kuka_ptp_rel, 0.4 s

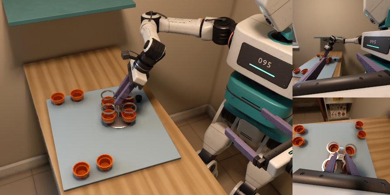R joints 75 64 -68 117 -122 98 83, 501 -371 114, 40 -30 -87, -59 -80 0, 33. L joints 39 35 -11 98 -50 90 -44, 402 105 283, -25 -97 -7, -96 24 14, 128. Torso joints 310. Camera 1064 322 901, -54 -52 -66, -72 69 5

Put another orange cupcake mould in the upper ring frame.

R: PTP_REL {A1 4.20, A2 -2.38, A3 2.50, A4 -2.18, A5 3.22, A6 4.41, A7 -2.93}
L: PTP_REL {A1 0.06, A2 -0.04, A3 -0.06, A4 -0.10, A5 -0.03, A6 0.02, A7 -0.02}
